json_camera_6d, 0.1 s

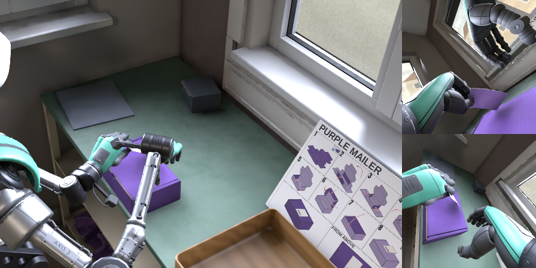R -111 97 1431, -4 73 68, 12 -67 73, 62, tips 15 8 124, 21 84 125, 4 86 125, -12 86 122, -27 85 109. L -206 39 1513, 36 -11 92, -39 89 26, 0, tips 15 -42 123, 20 -53 125, 4 -52 125, -13 -49 120, -27 -50 109. Base. Camera 1141, 5 -78 -62
{"right": {"position": [-0.111, 0.097, 1.431], "rotation": [-0.992, -0.110, 0.061, 0.119, -0.673, 0.730], "gripper": 0.062, "thumb": [0.015, 0.008, 0.124], "index": [0.021, 0.084, 0.125], "middle": [0.004, 0.086, 0.125], "ring": [-0.012, 0.086, 0.122], "little": [-0.027, 0.085, 0.109]}, "left": {"position": [-0.206, 0.039, 1.513], "rotation": [0.848, 0.451, -0.278, -0.385, 0.885, 0.261], "gripper": 0.000, "thumb": [0.015, -0.042, 0.123], "index": [0.020, -0.053, 0.125], "middle": [0.004, -0.052, 0.125], "ring": [-0.013, -0.049, 0.120], "little": [-0.027, -0.050, 0.109]}, "base": [0.000, 0.000, 0.000]}

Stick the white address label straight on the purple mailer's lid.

{"right": {"position": [-0.111, 0.097, 1.433], "rotation": [-0.994, -0.097, 0.049, 0.101, -0.669, 0.736], "gripper": 0.056, "thumb": [0.015, 0.013, 0.124], "index": [0.021, 0.080, 0.125], "middle": [0.004, 0.083, 0.125], "ring": [-0.012, 0.083, 0.122], "little": [-0.027, 0.085, 0.110]}, "left": {"position": [-0.205, 0.040, 1.515], "rotation": [0.807, 0.554, -0.204, -0.470, 0.812, 0.345], "gripper": 0.000, "thumb": [0.015, -0.053, 0.119], "index": [0.020, -0.045, 0.122], "middle": [0.004, -0.047, 0.123], "ring": [-0.013, -0.049, 0.120], "little": [-0.027, -0.050, 0.109]}, "base": [0.000, 0.000, 0.000]}
